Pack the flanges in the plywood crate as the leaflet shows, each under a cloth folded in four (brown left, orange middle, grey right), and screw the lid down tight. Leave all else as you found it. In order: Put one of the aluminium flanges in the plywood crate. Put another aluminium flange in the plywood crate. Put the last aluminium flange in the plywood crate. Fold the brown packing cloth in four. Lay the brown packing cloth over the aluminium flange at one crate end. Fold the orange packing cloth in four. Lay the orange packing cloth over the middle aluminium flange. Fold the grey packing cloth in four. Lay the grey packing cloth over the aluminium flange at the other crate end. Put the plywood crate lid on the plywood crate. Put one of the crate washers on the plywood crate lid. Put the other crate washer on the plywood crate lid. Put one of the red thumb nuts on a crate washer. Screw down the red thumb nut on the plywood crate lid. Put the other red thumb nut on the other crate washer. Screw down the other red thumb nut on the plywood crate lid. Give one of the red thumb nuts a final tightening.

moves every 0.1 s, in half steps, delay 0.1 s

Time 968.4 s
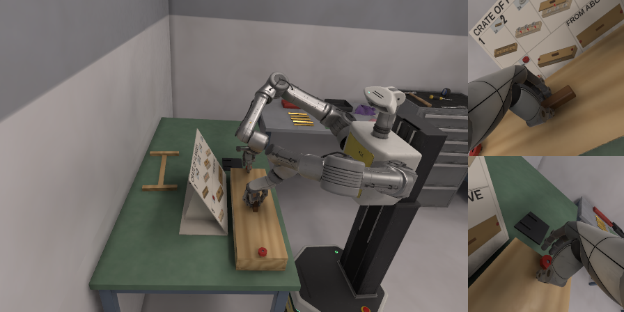C530 R531695556500600500490500599050t513519634i526585634m505586635r489544569e560602598 L536696487500600500600500507016t516467633i528436635m508435635r489453560e583606414

Rm501498501 Lt499464485
Rm501498500 Lt499464485
Lt499464485
Lt499464485
L502500500500500500500t499471489i496515494m498513494
Lt499488497i498506498m499505498
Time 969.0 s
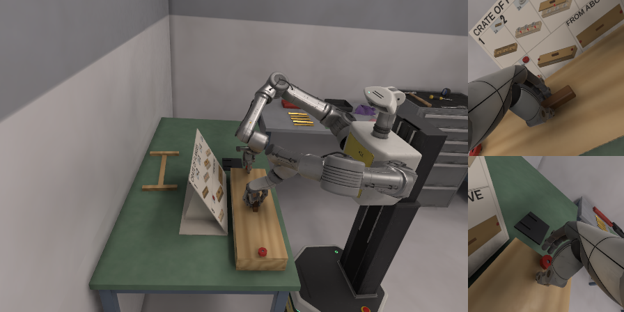C530 R530696556500600500490500599050t513518634i526583635m507584635r489544571e560603598 L536695487500600500600500507016t516467633i527436635m508435635r489453560e583606414

L502504500t500501500i501500500m501500500
Li501499500m501499500
hold
Lt500500499i500499500m500499500
Lt500502500i500498500m500498500
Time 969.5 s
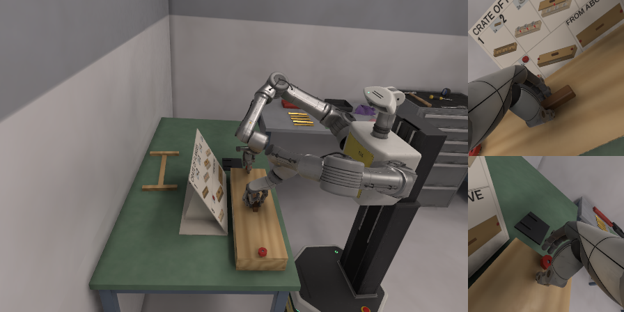C530 R530696556500600500490500599050t513518634i526583635m507584635r489544571e560602598 L536696487500600500600500507021t515470633i528434635m508433636r489453560e583607414

Lt499505500i500492500m500492500r500501503
Lt499509500i499487499m499487499r500501505
R502500500 Lt498510501i498487500m499483499r500501506
Lm499490500r500501506
Lt500502501m499497501r500501505
